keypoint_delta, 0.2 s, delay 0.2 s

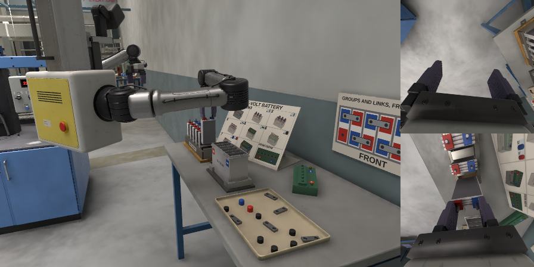R 31 249 1210, 0 100 0, 95 0 31, 45. L -381 109 1562, 0 100 0, 84 0 -54, 94. Base. Camera 477, -1 27 96, 100 3 0

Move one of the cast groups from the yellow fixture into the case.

R523419433509500503492500498 L500500500 B500500500
